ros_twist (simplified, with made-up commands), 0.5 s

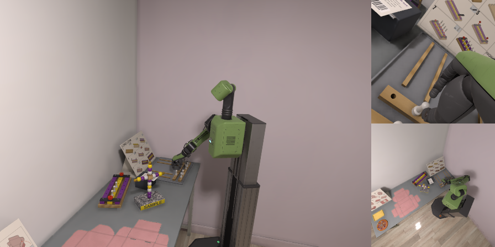R 283 -339 78, -2 -5 -100, 92 -38 0, 10, tips 15 29 124, 15 65 125, 6 43 74, -10 41 66. Base. Camera 566 1262 895, -20 -94 -26, -98 19 6

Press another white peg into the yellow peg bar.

twist: {linear: {x: 0.000, y: -0.001, z: -0.061}, angular: {x: 0.00, y: 0.01, z: 0.18}}
gripper: {position: 0.002}
thumb: {thumb_x: 0.002, thumb_y: 0.015, thumb_z: 0.000}
index: {index_x: 0.001, index_y: -0.010, index_z: 0.000}
middle: {middle_x: 0.000, middle_y: 0.000, middle_z: 0.000}
ring: {ring_x: 0.000, ring_y: 0.000, ring_z: 0.000}
cmd_vel: {linear: {x: 0.000, y: 0.000}, angular: {z: 0.000}}
